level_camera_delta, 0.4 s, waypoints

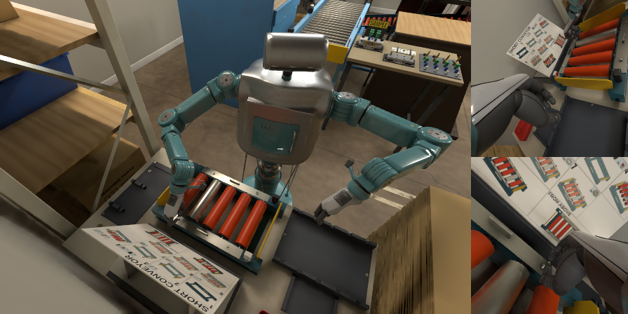R -223 855 404, 0 100 -1, -47 -1 -88, 2, tips 17 34 106, 18 58 107, 6 44 65. L 304 694 340, -1 100 0, 89 1 45, 20, tips 15 -29 125, 21 -64 125, 4 -64 125. Base. Camera 941, 1 76 65, 100 -1 0

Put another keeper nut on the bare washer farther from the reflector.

R498511500500500501498t500501499i500497499m500500500 Lt500500500i500500500m500500500 B500500500
